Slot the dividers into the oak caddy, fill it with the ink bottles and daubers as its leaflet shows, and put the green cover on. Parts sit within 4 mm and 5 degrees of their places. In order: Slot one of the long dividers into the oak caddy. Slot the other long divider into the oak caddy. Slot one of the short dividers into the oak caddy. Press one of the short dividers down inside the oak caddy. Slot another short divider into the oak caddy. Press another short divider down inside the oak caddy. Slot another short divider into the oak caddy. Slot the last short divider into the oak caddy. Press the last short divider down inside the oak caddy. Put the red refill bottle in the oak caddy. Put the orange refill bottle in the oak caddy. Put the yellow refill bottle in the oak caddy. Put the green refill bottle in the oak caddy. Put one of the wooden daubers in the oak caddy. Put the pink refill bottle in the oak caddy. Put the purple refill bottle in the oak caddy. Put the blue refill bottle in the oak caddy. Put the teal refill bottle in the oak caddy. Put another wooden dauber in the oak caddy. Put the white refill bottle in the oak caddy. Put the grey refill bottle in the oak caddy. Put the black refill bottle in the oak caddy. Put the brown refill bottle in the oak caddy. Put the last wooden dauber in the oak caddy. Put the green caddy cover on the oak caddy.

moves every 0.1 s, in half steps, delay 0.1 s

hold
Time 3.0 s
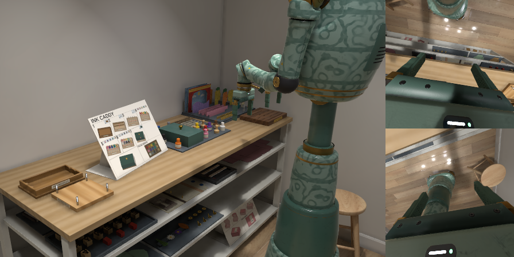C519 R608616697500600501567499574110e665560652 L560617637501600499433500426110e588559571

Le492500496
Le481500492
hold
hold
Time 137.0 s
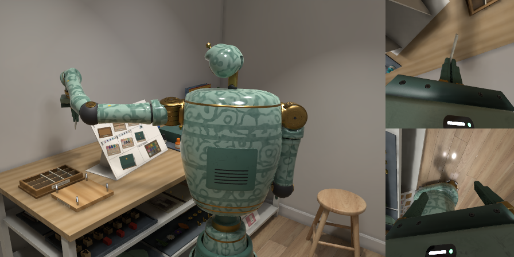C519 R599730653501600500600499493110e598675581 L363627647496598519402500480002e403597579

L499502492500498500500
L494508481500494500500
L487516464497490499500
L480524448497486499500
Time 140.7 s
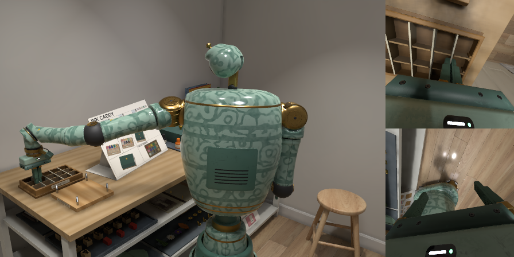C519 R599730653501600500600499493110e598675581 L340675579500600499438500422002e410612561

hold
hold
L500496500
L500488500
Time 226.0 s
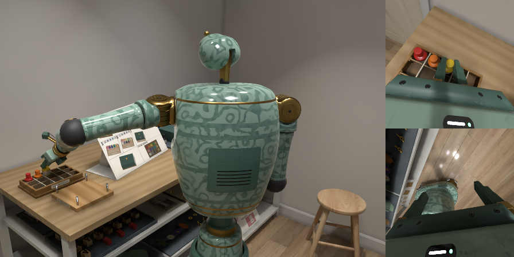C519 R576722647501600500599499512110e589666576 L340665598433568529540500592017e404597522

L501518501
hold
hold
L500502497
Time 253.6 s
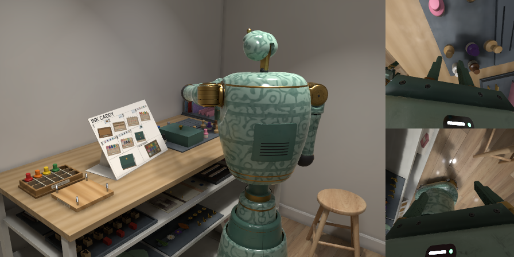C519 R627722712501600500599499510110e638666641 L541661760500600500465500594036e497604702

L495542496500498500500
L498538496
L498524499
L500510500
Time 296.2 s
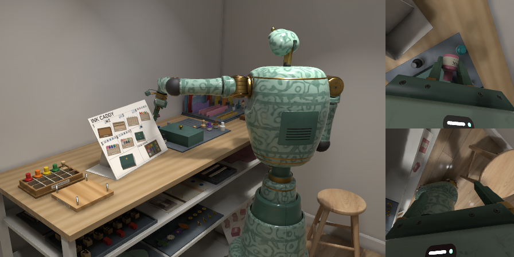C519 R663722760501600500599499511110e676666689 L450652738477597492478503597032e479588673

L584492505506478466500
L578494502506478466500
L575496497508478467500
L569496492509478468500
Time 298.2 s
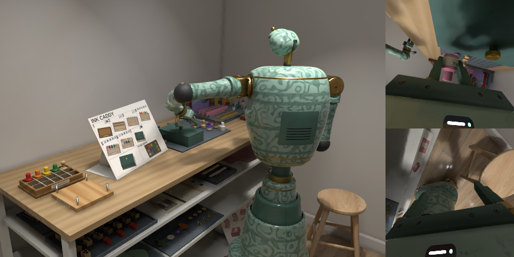C519 R663722760501600500599499511110e676666689 L506656727554564555424508565032e491589634

L501518499
hold
hold
hold
L500502500500496503500
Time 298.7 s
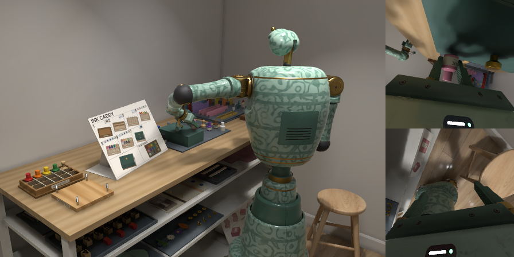C519 R663722760501600500599499511110e676666689 L506658727553564555424508565032e491590634

L500506500502494504500
L501510499502490504500
L500512500502488507500
L500510500502490507500
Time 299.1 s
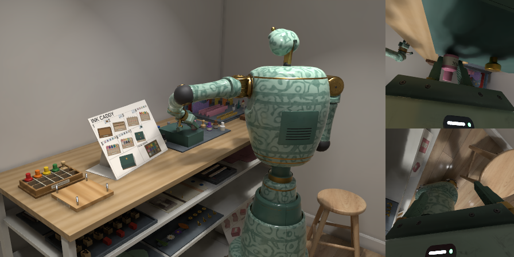C519 R663722760501600500599499511110e676666689 L506660727548565558420505560032e492589633

L500506500502494504515
hold
hold
L501500499
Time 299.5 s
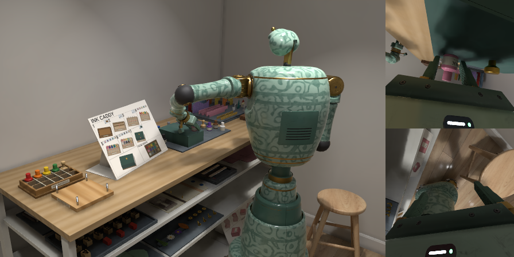C519 R663722760501600500599499511110e676666689 L506661727544566561418502557047e493589632

L501498499
L500490500
L500478500499500501500
L501462499495500503500
L501452499492500506500
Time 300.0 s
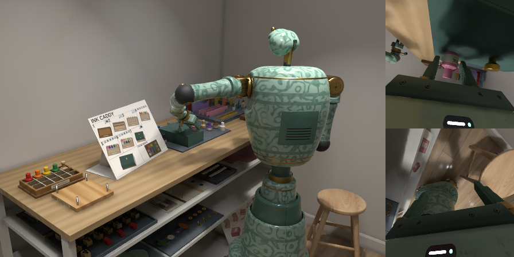C519 R663722760501600500599499511110e676666689 L506659727544566560418502557047e493588631

L500460500482502514500
L500474500473502519500
L500486500469502520500
L500492497470504522500e485468535
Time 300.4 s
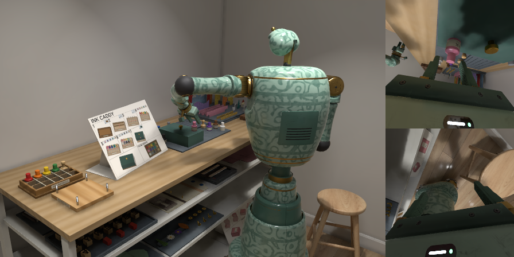C519 R663722760501600500599499511110e676666689 L506650727536580548418502558047e491575636

L500492497470504522500
L497492497470502522500
L497492497472502523500
L498490496470504524500
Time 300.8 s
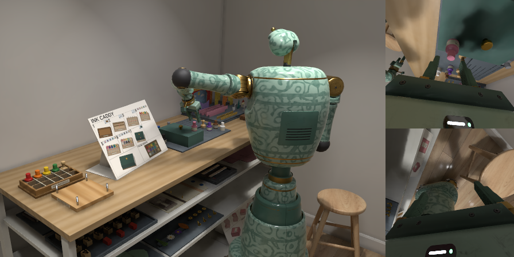C519 R663722760501600500599499511110e676666689 L506649727525592531419502559047e489572642

L497490497470504524500
L497490497470502524500
L497490497470502524500
L498490496472504523489
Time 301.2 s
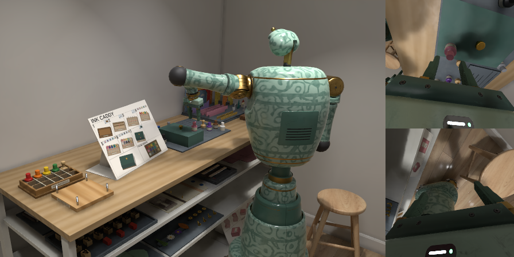C519 R663722760501600500599499511110e676666689 L505647726508599509420501561047e484572653

L498494496472504523500
L498496496474502520500
L499502499482502514500
L499508499489502509500
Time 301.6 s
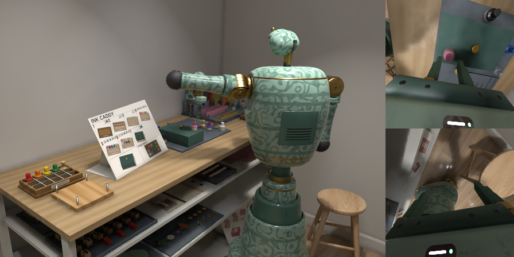C519 R663722760501600500599499511110e676666689 L505645725491599489422500562036e480580666

hold
hold
hold
L503508500
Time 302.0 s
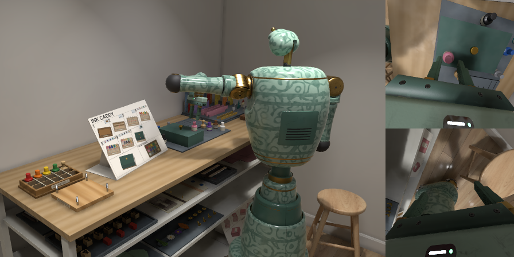C519 R663722760501600500599499511110e676666689 L504646725487598485422500563036e480583669

L503518500
L501528499
L501534499
L501528499
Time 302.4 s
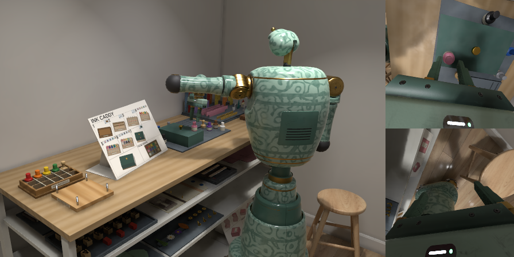C519 R663722760501600500599499511110e676666689 L505651725487598485422500563036e480585670

L501518499
L501508499
hold
hold
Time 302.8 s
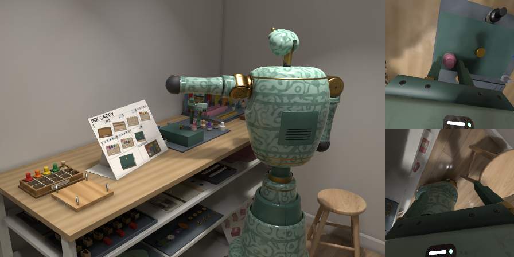C519 R663722760501600500599499511110e676666689 L505655725487598485422500563036e480586670

L500500500500500500464
hold
hold
hold
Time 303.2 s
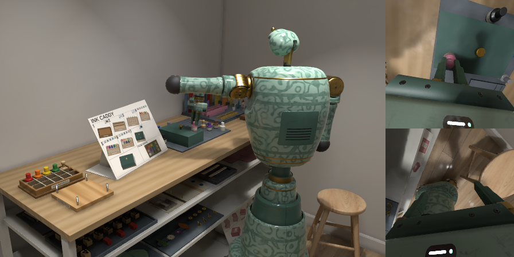C519 R663722760501600500599499511110e676666689 L505655725487598485422500563017e480586671

L501494499
L501484499
L497466497
L492446491500502500500
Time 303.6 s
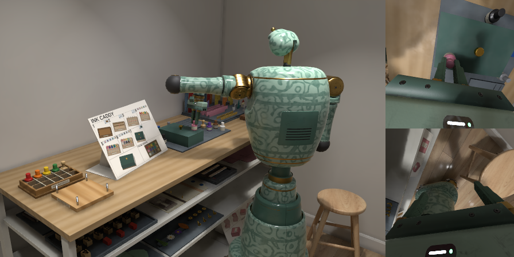C519 R663722760501600500599499511110e676666689 L505651725487598485422500563017e480584670

L479436476500504500500e507456456
L459438456501508499500
L444442440503510497500
L436446433501512496500
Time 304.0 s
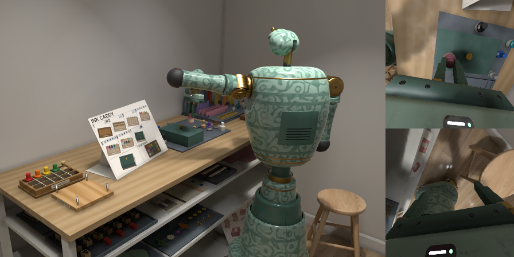C519 R663722760501600500599499511110e676666689 L498639719487598487425500566017e482575661

L433446430503514497500e549456402
L436446430501514499500e550476408
L440448429501514499500
L445454430501516499500
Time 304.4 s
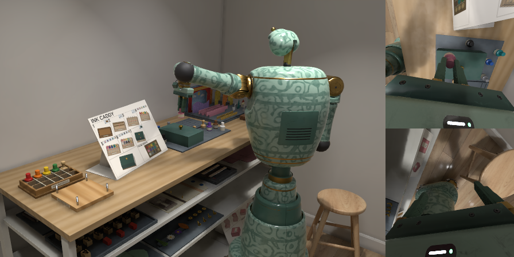C519 R663722760501600500599499511110e676666689 L485628704489599490432500574017e492565639

L452462439501514499500
L462470450500512500500
L472478465499508499500
L482486476499506499500
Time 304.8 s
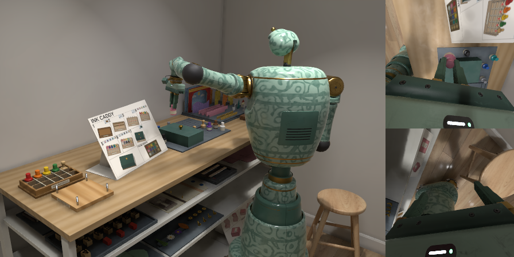C519 R663722760501600500599499511110e676666689 L475620691489599492440500580017e501564627

L491492486
hold
hold
hold
B499501500
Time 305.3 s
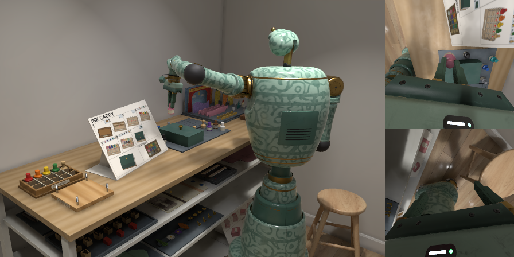C519 R663722760501600500599499511110e676666689 L473619689490599492441500581017e503564625

B498502500
B495505500
B492508500
B490511500
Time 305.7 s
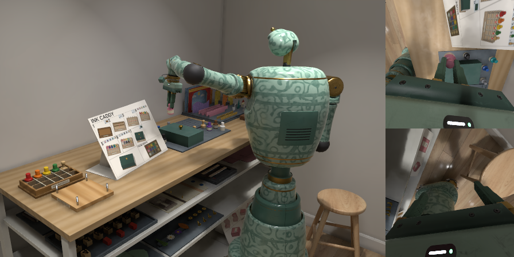C519 R662722758501600500599499511110e674666687 L472619687490599492441500581017e501564623

B487513500
B485516499
B483518499
B480520500
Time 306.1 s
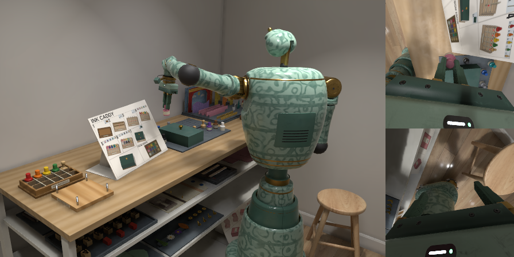C519 R657722752501600500599499511110e670666682 L467619681490599492441500581017e497564618

B478523500
B476526500
B475527500
B473528499
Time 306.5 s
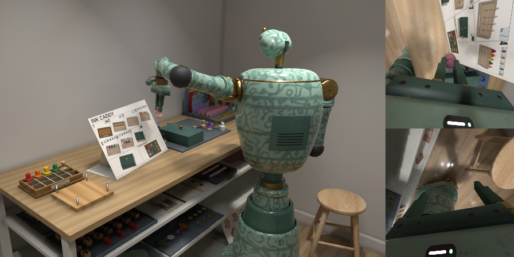C519 R648722741501600500599499511110e662666672 L458619670490599492441500581017e488564608

B471529499
B470531500
B469532500
B469533499
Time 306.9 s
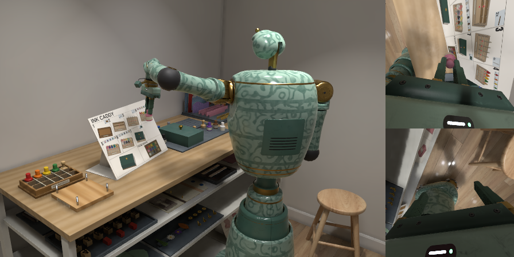C519 R635722725501600500599499511110e647666654 L445619654490599492442500581017e474564590

B468533499
B467534500
B468534500
B468533499
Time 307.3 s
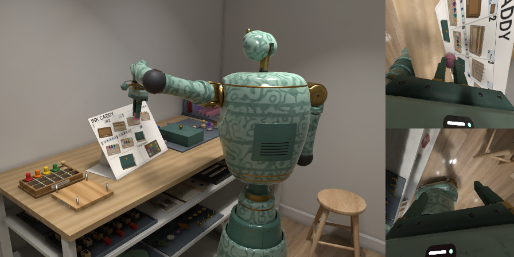C519 R622722710501600500599499511110e635666639 L432619639490599492442500581017e461564575

B468532499
B469532500
B470532500
B471531499
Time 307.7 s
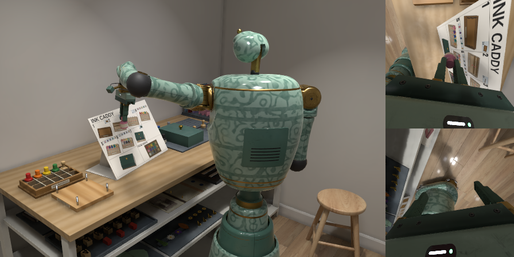C519 R610722695501600500599499511110e622666624 L420619624490599492442500581017e449564560

B472529499
L502498501 B473528500
B476526500
B478524500
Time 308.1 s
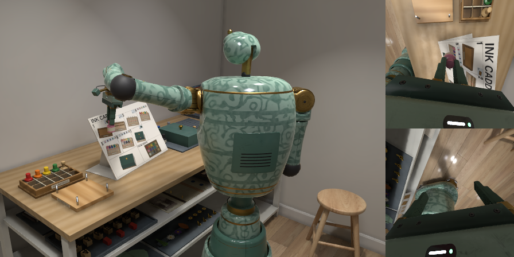C519 R600722682501600500599499511110e612666611 L409619612490599492442500581017e438564548

B479522500
B481519499
B483517499
B485515500
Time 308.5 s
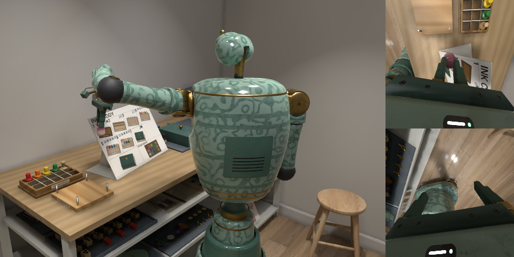C519 R592722672501600500599499510110e604666601 L401619603490599492442500582017e430564539

B488512500
B491510500
B494507500
B496504500
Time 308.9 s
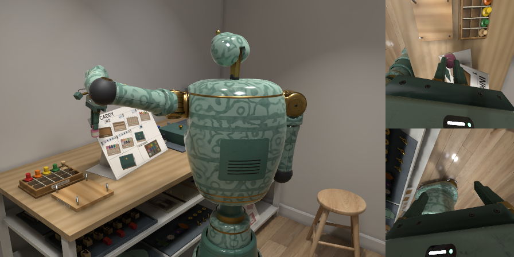C519 R588722668501600500599499510110e600666597 L397619598490599492442500582017e426564534

hold
hold
hold
hold
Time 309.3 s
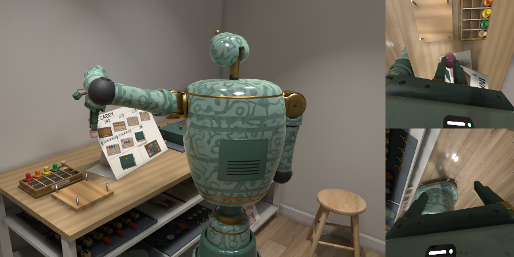C519 R588722667501600500599499510110e600666596 L397619598490599492442500582017e426564534

hold
L493502496
L481508491500502500500
L462518486499506502500
L445524478499508502500
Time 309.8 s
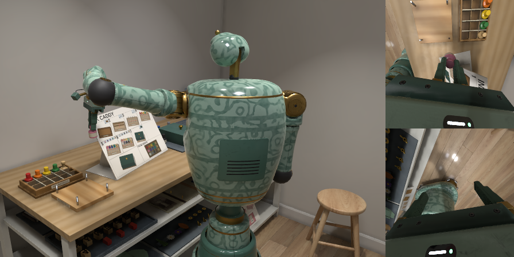C519 R588722667501600500599499510110e600666596 L394620597490599492443501582017e426566533

L429532472500508503500e489542498
L415538466499510504500e486550498
L410542464498512506500e485550502
L408542465498512506500e482544511
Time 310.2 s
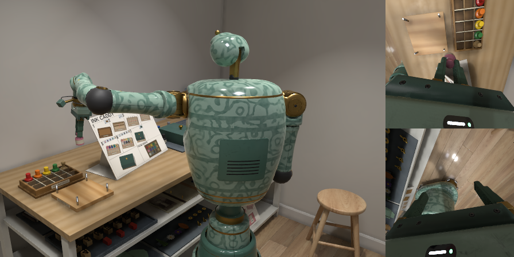C519 R588722667501600500599499510110e600666596 L378628590488599492449501586017e422576533

L408540465499510504500e483544514
L408540463499510504500e483542517
L408542463498512506500e480538523
L408542463498512506500e478538528
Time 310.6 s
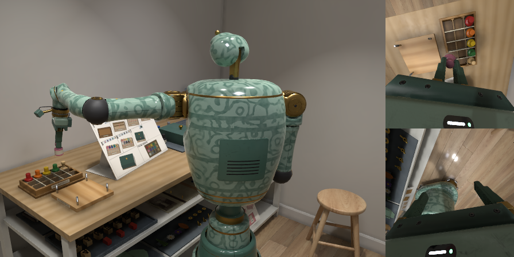C519 R588722667501600500599499510110e600666596 L358637582486599492456501590017e418584538

L414542468498510506500e475534534
L424542471499510504500e477528536
L443542477499508504500e481522531
L461540484500504506500e491518519
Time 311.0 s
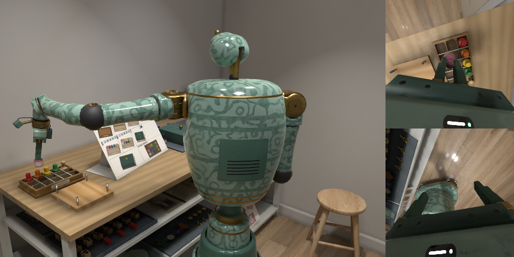C519 R588722667501600500599499510110e600666596 L343646576484598492462501593017e414590544

L480530493
L493518499
L500510500
hold
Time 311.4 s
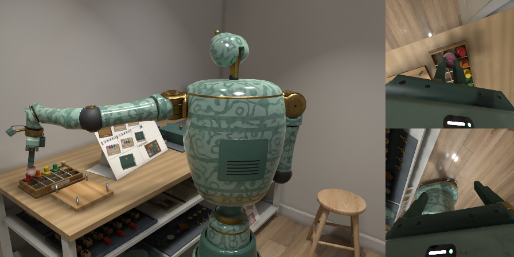C519 R588722667501600500599499510110e600666596 L337653574482598492464500593017e412592547

hold
hold
L500508503
L500520503
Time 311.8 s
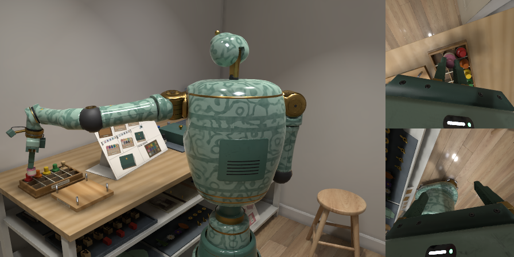C519 R588722667501600500599499510110e600666596 L337654575481598493464500593017e412593547

L500534503
L500542500501502498500
L500538500
L500532500500500500500
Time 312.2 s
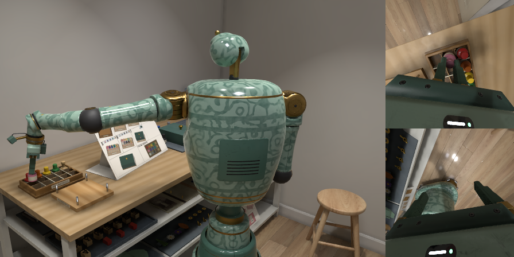C519 R588722667501600500599499510110e600666596 L337661575482598493465500594017e412594549

L502528501
L502528501
L501524498
L501518498
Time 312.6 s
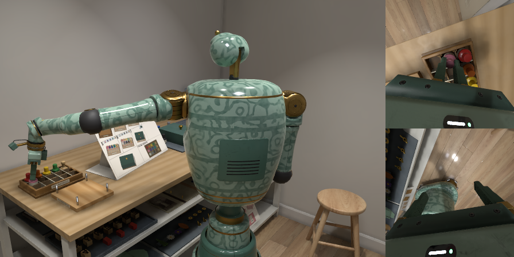C519 R588722667501600500599499510110e600666596 L337668575482598493465501593017e411596550

L501508498
hold
L500502500
hold
L500502500500500500510
hold
